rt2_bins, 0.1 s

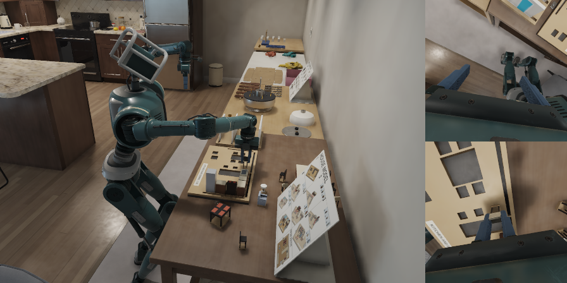R 548 -120 74, 0 0 -100, 97 -26 0, 21. L 255 330 322, 0 0 -100, 0 -100 0, 110. Base. Camera 298 -1438 855, 6 89 -46, 100 -6 1

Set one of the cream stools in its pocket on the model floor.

0 128 128 125 128 128 128 219 128 128 128 128 128 128 0 128 128 128
